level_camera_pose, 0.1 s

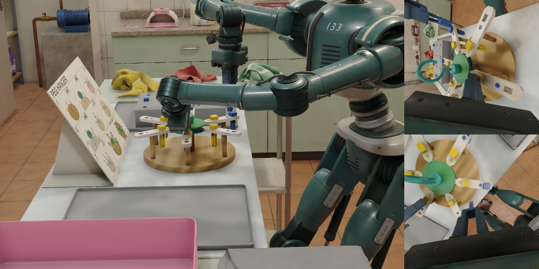R 65 496 1861, -1 100 2, 64 0 77, 17. L -58 568 1766, 16 65 75, -12 76 -64, 0. Base. Camera 697, -1 32 95, 100 3 0
R516624715499600502564500577017 L485642692516565575488576436000 B500500500

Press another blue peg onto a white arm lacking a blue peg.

R518625701498600501553501585000
